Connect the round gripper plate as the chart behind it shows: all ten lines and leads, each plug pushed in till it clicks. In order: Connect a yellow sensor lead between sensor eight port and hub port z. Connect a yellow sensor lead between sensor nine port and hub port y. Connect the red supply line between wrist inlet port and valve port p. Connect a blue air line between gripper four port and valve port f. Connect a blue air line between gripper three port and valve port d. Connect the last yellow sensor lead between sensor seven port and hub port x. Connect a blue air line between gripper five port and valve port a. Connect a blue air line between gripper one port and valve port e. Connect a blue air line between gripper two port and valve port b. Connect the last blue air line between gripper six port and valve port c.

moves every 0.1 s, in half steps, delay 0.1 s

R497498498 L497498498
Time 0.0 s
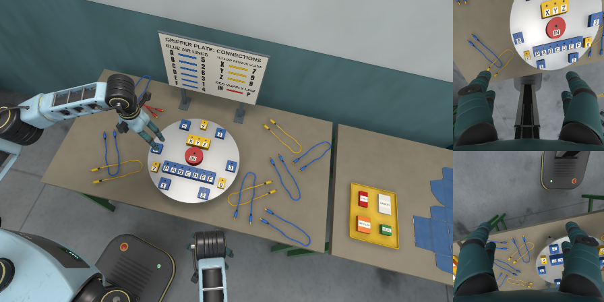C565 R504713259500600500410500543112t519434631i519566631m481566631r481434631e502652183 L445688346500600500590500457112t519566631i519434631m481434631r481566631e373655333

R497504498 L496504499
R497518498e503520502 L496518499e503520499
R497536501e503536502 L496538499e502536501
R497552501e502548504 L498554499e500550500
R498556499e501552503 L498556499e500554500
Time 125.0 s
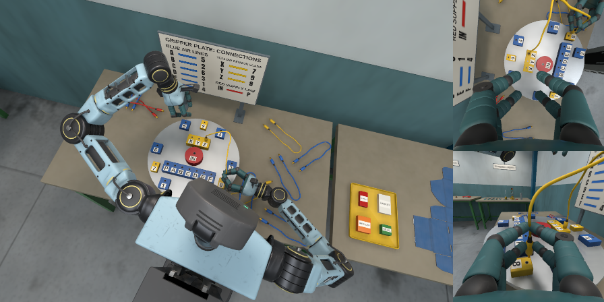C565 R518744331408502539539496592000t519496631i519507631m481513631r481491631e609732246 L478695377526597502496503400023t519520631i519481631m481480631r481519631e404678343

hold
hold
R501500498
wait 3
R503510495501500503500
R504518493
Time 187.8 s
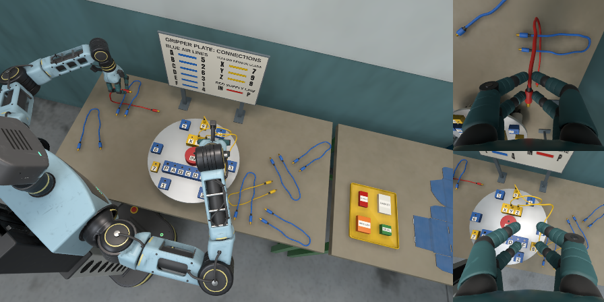C565 R506696341506584554600494498023t519480631i519520631m481520631r481480631e508688245 L396739431509599494519504598003t519512629i519493628m481489629r481512629e324697399

R511504491500504500500 L435412482491472496500
R513504492500504500500 L441412479488460497500
R513502492497504501500 L449412480488450497500
R513502492497504501500 L456414480486440495500
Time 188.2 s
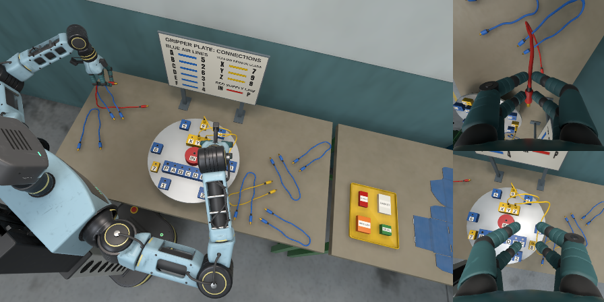C565 R508696339507584554600494495023t519480631i519520631m481520631r481480631e508688244 L386724428513599491498509600003t519512629i519493628m481489629r481513629e315691396

R511502491497504501500 L465416481487432494500t500482491
R510502492500504500500 L475420480486426493500
R508502491500504500500 L482426480486424493500
R508502491498504499500 L489432480488424492500
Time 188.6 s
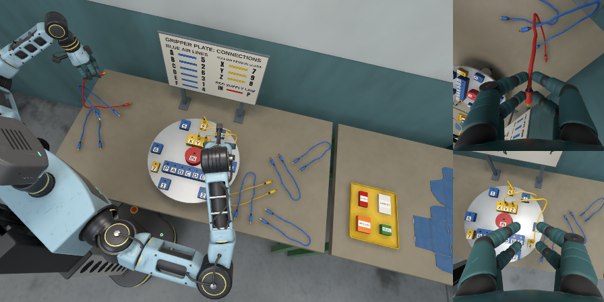C565 R510697338508585553600495493023t519480631i519520631m481520631r481480631e508688243 L381710425522597491457518589003t519512629i519493628m481489629r481513629e310687393

R508504491498504499500 L494436481490422490500
R509504494 L500440483491422489500
R509502494500504500500 L503442485491420489500
R507502493 L509446487492420487500
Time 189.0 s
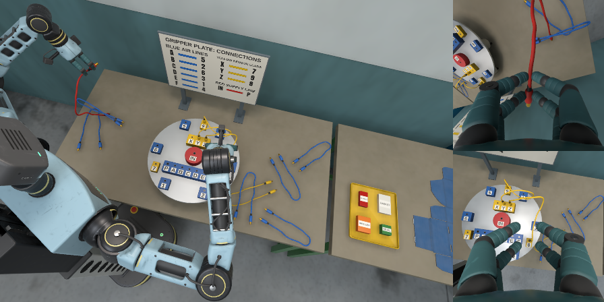C565 R512697337510585552599494491023t519480631i519520631m481520631r481480631e507688242 L381699422530595499423525558003t519512629i519493628m481489629r481513629e307685390

R507502493 L511450488493420488500
R506502495497502501500 L514452490495420487500e501490498
R506502495 L516452491497420486500e508486503
R506502495497504501500 L520454492499420487500
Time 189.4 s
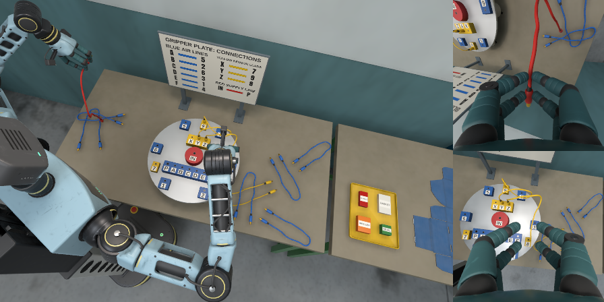C565 R513698337510586551599494490023t519480631i519520631m481520631r481480631e507688242 L384691421535593512407533514002t519512629i519493627m481490629r481513629e306683390

R506502495 L521458495500424486500
L521464495502432487500
R503500495 L517470497502444489500
R501500496 L509482497502464494500
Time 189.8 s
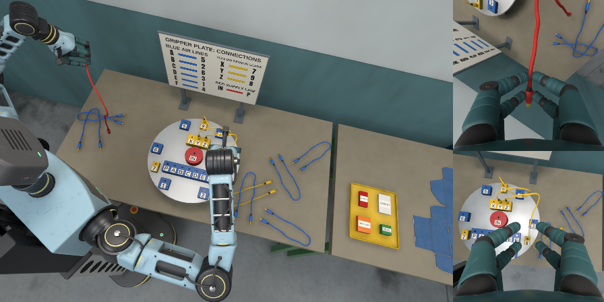C565 R514698336511586550599494488023t519480631i519520631m481520631r481480631e507688242 L387684421532590528413540472002t519512629i519493627m481490629r481513629e311682393

L504490498r500470483
hold
hold
Lr500470482
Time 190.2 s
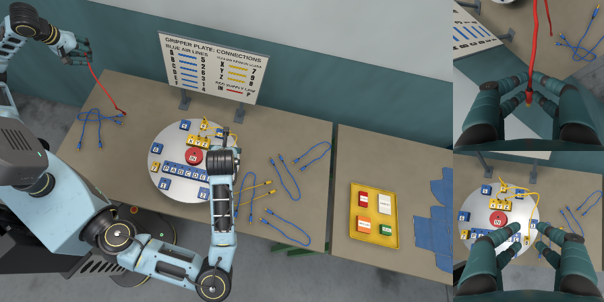C565 R514698336511586550599494488023t519480631i519520631m481520631r481480631e507688241 L388683421532590530414541469002t519512629i519493627m481490629r481513630e312682394

hold
hold
hold
B497499503
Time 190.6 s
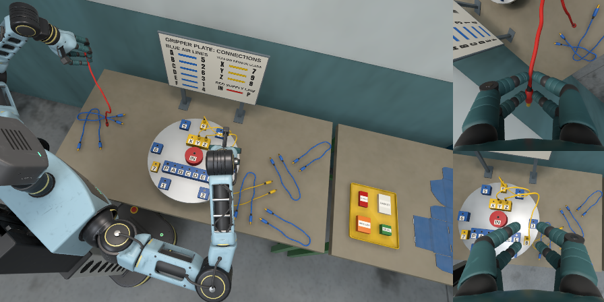C565 R514698336511586550599494488023t519480631i519520631m481520631r481480631e507688241 L388683421532590530414541469002t519512629i519494627m481490629r481513630e312682394

B489495511
B476489523
B464483535
L494492484 B455478545
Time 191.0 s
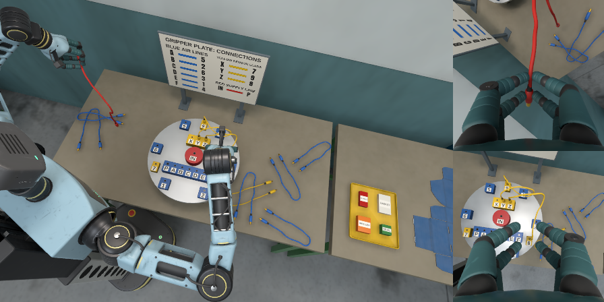C565 R509699335507586550600494495023t519480631i519520631m481520631r481480631e507688239 L377684412530590532416541463002t519512629i519494627m481490629r481513630e302682378

B450475551
B448474552
B449475550
B455477545
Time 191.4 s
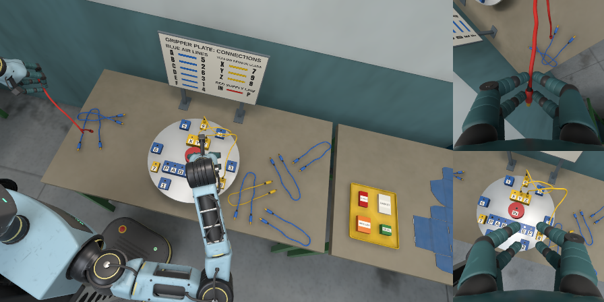C565 R495698328499586551599494510023t519480631i519520631m481520631r481480631e509688234 L352683383525590536423541451002t519512629i519494627m481490629r481513630e285682340

B463482537
B474488526
Li500522487r500469482 B487494513
hold
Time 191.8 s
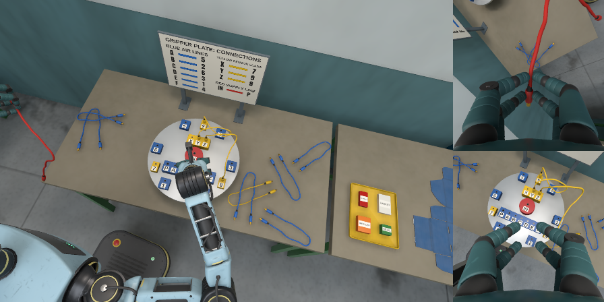C565 R488698323495586551598494519023t519480631i519520631m481520631r481480631e510688232 L342682366522590539428541445002t519512629i519494626m481490629r481513630e278682319

hold
hold
Li500522487
Lr500469481
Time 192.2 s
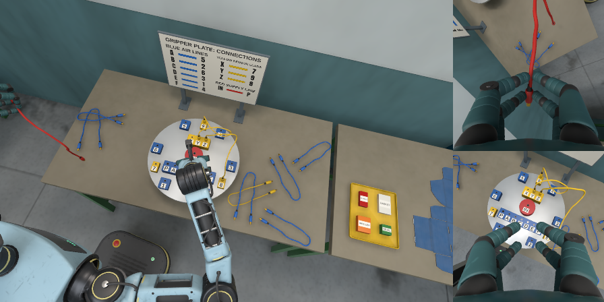C565 R489699325495586551598495519023t519480631i519520631m481520631r481480631e510688232 L342683368521590538428541444001t519513629i519495626m481490629r481513630e278682319

hold
hold
hold
hold
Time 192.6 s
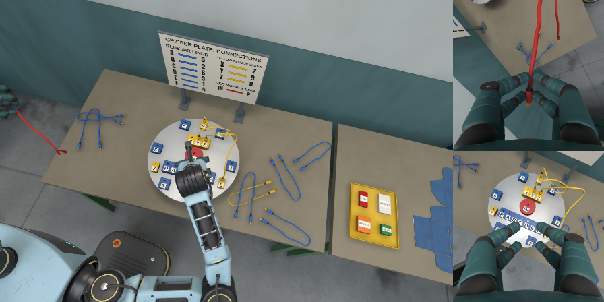C565 R489698324495586551598494519023t519480631i519520631m481520631r481480631e510688232 L342683367521590538428541445001t519513629i519495626m481490629r481513630e278682319

R495502497 L522500493491496496500
R489508495498502499500 L546502485481490492500
R484516499 L574506483470482487500
R480522501496502499500 L592510483464474482500e559490555
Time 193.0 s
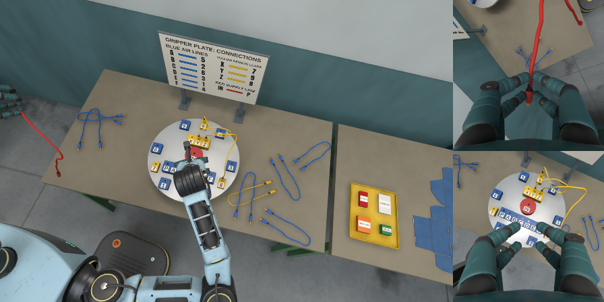C565 R487700324496586550598494518023t519480631i519520631m481520631r481480631e510688232 L349683366523592531432538437001t519513630i519495626m481490629r481513630e283682324

R477524501494502501500 L600514481460466480500m500527483e557490548
R474524499494504501500 L599516478462462477500e551494539
R470526499494504501500 L593520476465454476500e545504533
R470528499494504501500 L589524476468448476500t500480490e538506526
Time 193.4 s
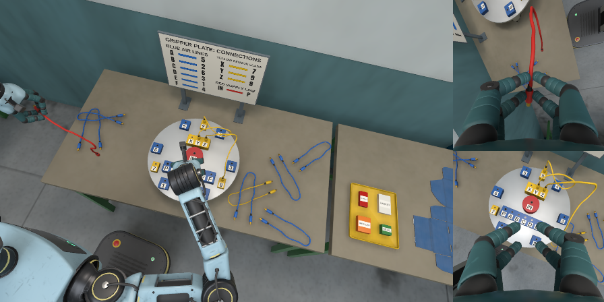C565 R483704325497588548599495516023t519480631i519520631m481520631r481480631e510689234 L367687362530594515453528416001t519513630i519496626m481490629r481513630e293680332

R467530499494504501500 L580532475473440479500
R466532501494504501500 L569538477477434484500
R464532500494504501500 L555544477481426492500
R464534500494504501500 L539548478484422499500
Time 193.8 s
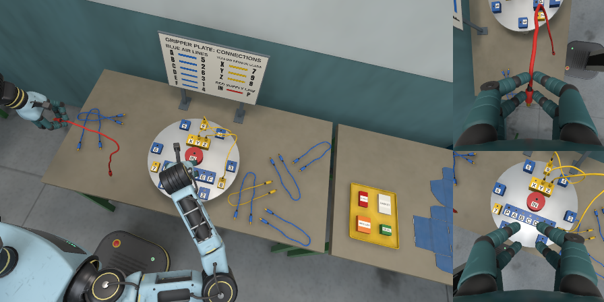C565 R477710325497590544599496514023t519480631i519520631m481520631r481480631e510691238 L380693359533594513492517402001t519513630i519496626m481490629r481513630e298682336

R462534499496504502500 L525554481484420506500
R461534500496504502500 L512558482483420510500
R456540501495506504500 L507566483481422514500
R448546501494506505500 L503576485480426511500
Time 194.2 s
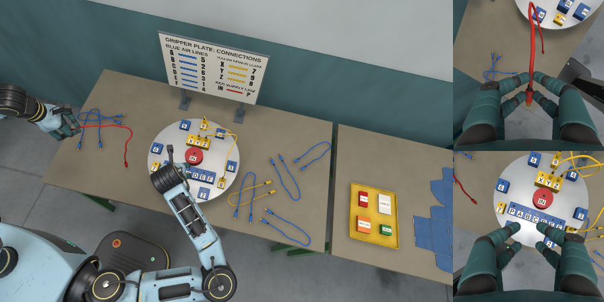C565 R471717325498591542599498511023t519480631i519520631m481520631r481480631e509694241 L383704356520597516539508408001t519513630i519496626m481490629r481513630e303683338

R434556501494508505500 L502594487484440509500
R424564502494508508500 L500608490488456507500e500536500
R418566500496510509500 L493620496491472506500e493538496
R422562500498510511500 L489624502491484506500
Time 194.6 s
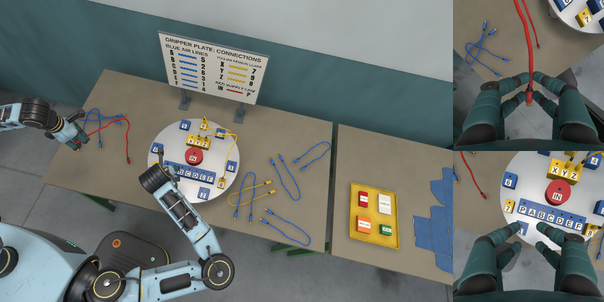C565 R458728326496592539600502505023t519480631i519520631m481520631r481480631e507699248 L383722354510599512564503424001t519513630i519496626m481490629r481513630e305688339

R438550499497508508500 L485626504490492508500
R455536498498504506500 L483626508490494508500
R472522498499502504500 L486626507490494508500
R484512499 L486626507493494507500
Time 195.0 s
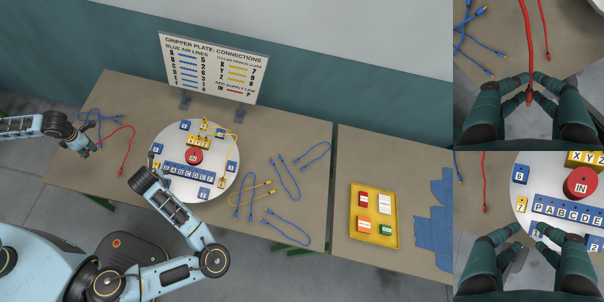C565 R449735326493592538600506502023t519480631i519520631m481520631r481480631e505703253 L381745356505600506568501427001t519513630i519496626m481490629r481513630e303697337

R491506499 L487624505493496507500
R494504498499500502500 L488620507494496505500
L489604505495496504500
L493582503496498502500
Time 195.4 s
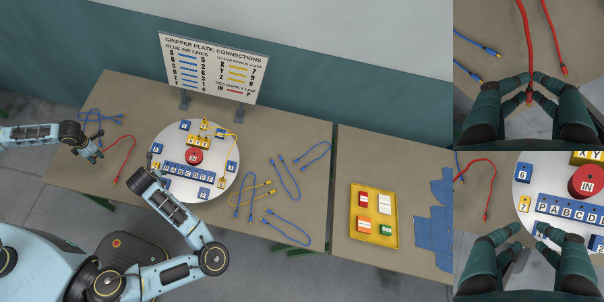C565 R448736326493593537600507501023t519480631i519520631m481520631r481480631e504704253 L378766357500600501570501429001t519513630i519496626m481490629r481513630e305705336

L496548499
R499498497 L498520499499500502500
L498504499
hold
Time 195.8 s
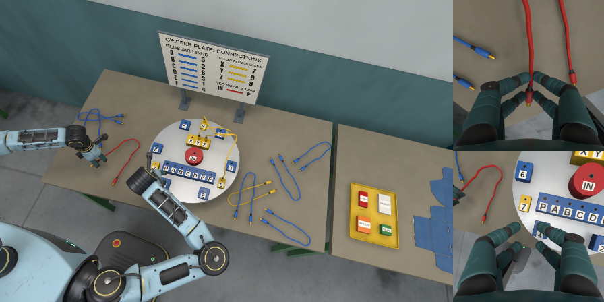C565 R448736326492593537600508501023t519480631i519520631m481520631r481480631e504704253 L378772357499600500571501429000t519513630i519496626m481490629r481513630e306707336

L500498500501500498500
hold
hold
R484522502502494497500
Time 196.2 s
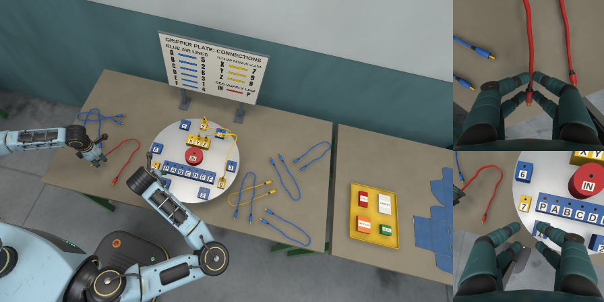C565 R448736326492593537600508501023t519480631i519520631m481520631r481480631e504704253 L378772358500600500571501429000t518513630i519496625m481490629r481513630e305707336

R468546505502488494500
R447574510502484489500 L498500499498500496500
R428590517501484488500e462544552 L498500499494500491500
R410594521498488489500e444548571 L497500501488498485500
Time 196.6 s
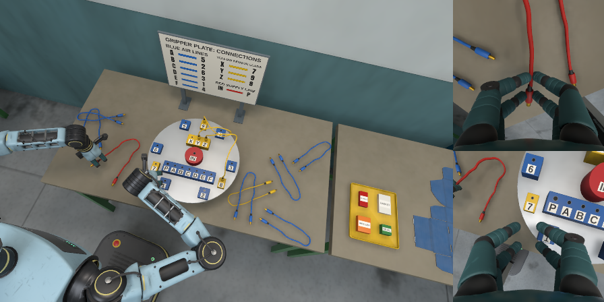C565 R440747328494593537600502509023t519480631i519520631m481520631r481480631e500710259 L378772357502600499571498429000t518513630i519497625m481490629r481513630e305707335

R400588526493494488500e427548586 L494498501486498478500
R389572531485508490500e403546601 L493500503478496468500
R386554536478522493500e384536607 L492500504472496459500
R385532541472536498500e371526601 L493502507468494451500
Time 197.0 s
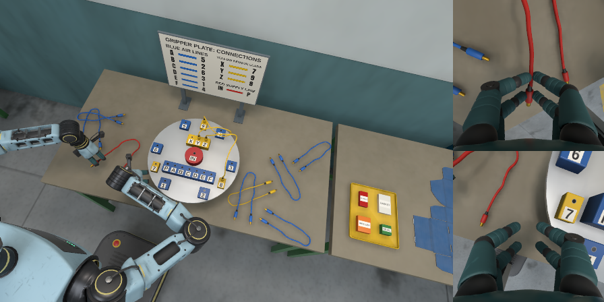C565 R422761334501596529600497507023t519480631i519520631m481520631r481480631e485718275 L378772358518597487570478432000t518513630i519497625m481490629r481513630e299707332

R388516540469546503500e367514589 L491502506464492446500
R393512536467552509500e367506571 L491502506462490445500
R401522532469552510500 L493502507466488448500
R423538525474542509500 L495502504473490458500m500527484
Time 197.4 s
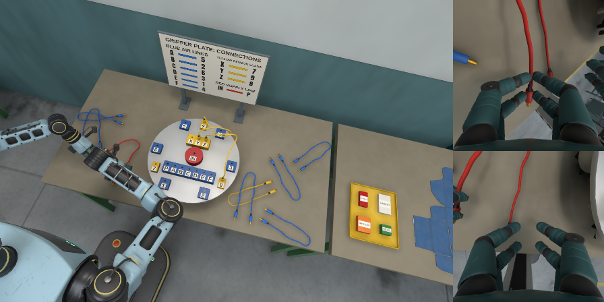C565 R404765341503600508598499479023t519480631i519520631m481520631r481480631e462720289 L377773359549581468560443445000t519513630i519497625m481490628r481513630e294710328

R447550517483530508500 L498502503481492470500
R471546507491518506500 L500500500490496483500
R489536502 L501498498494498491500
R498520499
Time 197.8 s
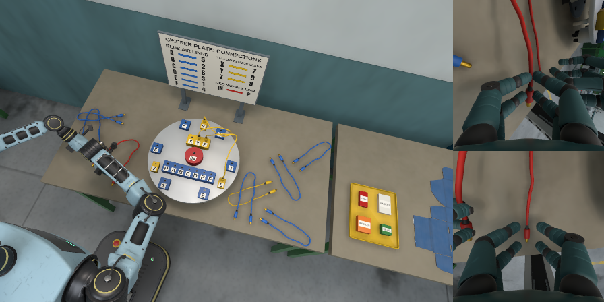C565 R396773343501600499594499465023t519480631i519520631m481520631r481480631e452722291 L377773360560571463553430452000t519513630i519497625m481491628r481513630e293712326

hold
hold
hold
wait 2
L502498497
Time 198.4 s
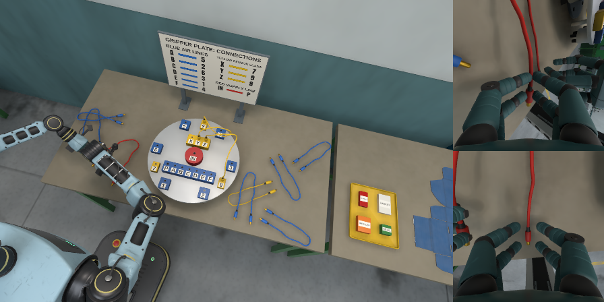C565 R396775343500600500594500465023t519480631i519520631m481520631r481480631e452722290 L377773359561570463553429453000t518513630i519497625m481491628r481513630e293712326

R504498498 Li500519489
L502498497
L502498497
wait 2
R498518496
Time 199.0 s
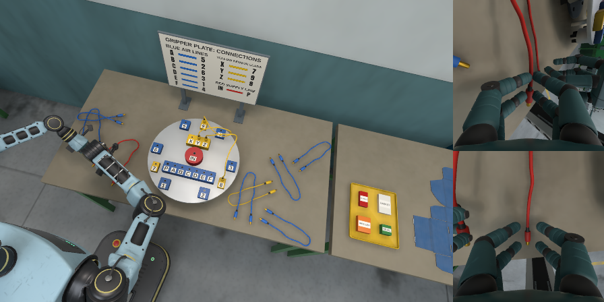C565 R397774343500600500594500465023t519480631i519520631m481520631r481480631e452722290 L377773359561570463553430453000t518513630i519497625m481490628r481513630e293712326

R495536497502502501500
R495550497
R497554498
R501548496
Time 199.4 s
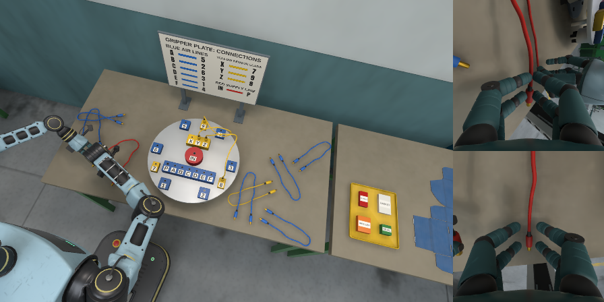C565 R396782343500600500593500464023t519480631i519520631m481520631r481480631e450725289 L377773359561570463553430453000t518513630i519497625m481490628r481513630e293712326

R501536496
hold
hold
R501512498
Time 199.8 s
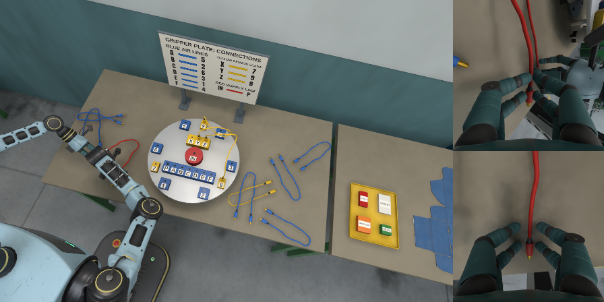C565 R396785343500600500593500464023t519481631i519520631m481520631r481480631e449725288 L377773359561570463553430453000t518513630i519498625m481490628r481513630e293712326

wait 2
R502512497t500504501i500496501m500496501r500504501
hold
Rt500505500m500496500r500504500
R502514497500502500500t500506500i500494500m500494500r500506500
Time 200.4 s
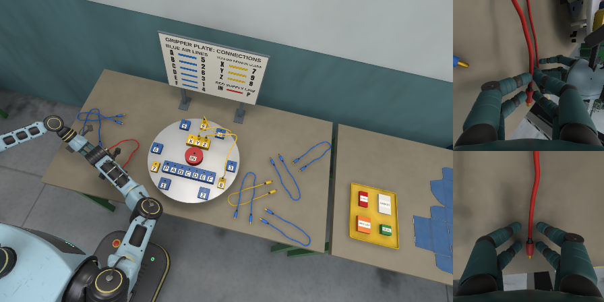C565 R396785343500600500594500465019t519483632i519518631m481520631r481483631e449725288 L377773359561570463553430453000t518513630i519498625m481490628r481513630e293713326

Rt500506500i500494500r500506500
Rt500505500
Rt500506500i500494500m500495500r500505500
Rt500506500i500494500m500495500r500506500
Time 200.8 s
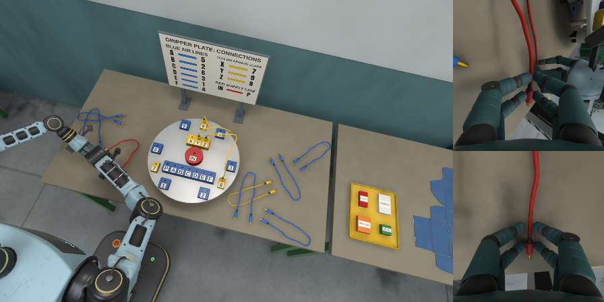C565 R395785343500600500593500464008t519489631i519514631m481516631r481487631e449725288 L377773359561570463553430453000t518513630i519498625m481490628r481513630e293713326

Rt500506500i500494500m500494500
Rt500506500i500494500m500499500r500501500
Rt500507499i500493499r500500499
Rt500506497i500491497m500492497r500508497
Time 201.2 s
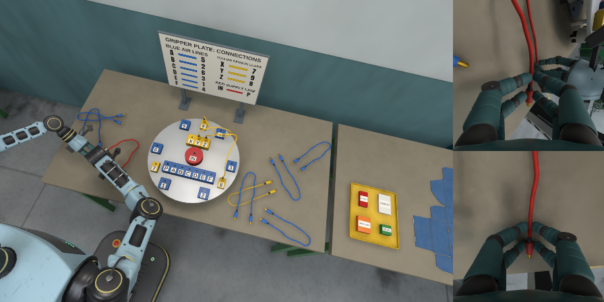C565 R395785343500600501593500464003t519493633i519513632m481515632r481488632e449725288 L377773359561570463553430453000t518513630i519498625m481490628r481513630e293713326

Rt500515492i500477489m500478490r500522490
Rt500522486i500466479m500467481r500533481
Rt500526484i500463476m500464478r500535477
hold
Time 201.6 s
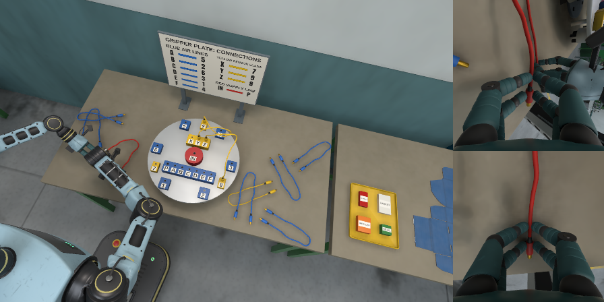C565 R395785343500600501593500464002t519493632i519512632m481514631r481491631e449726288 L377773359561570463553430453000t518513630i519498625m481490628r481513630e293713326

hold
R504506498 L500488500502500501500
R504496498 L500472500503500499500
R504484498e507490507 L498440503508498498500
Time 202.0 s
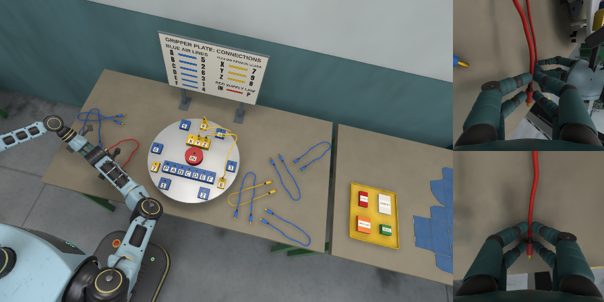C565 R395785343500600501593500464002t519493632i519512632m481513631r481491631e449726288 L377772359561571464553430452000t518513630i519498625m481490628r481513630e292712326

R502470497 L495410504512498496500r500468481
R501462496 L492380504518496495500
R502462494 L488364504521496495500
R507464497501498498500 L488354507524496492500
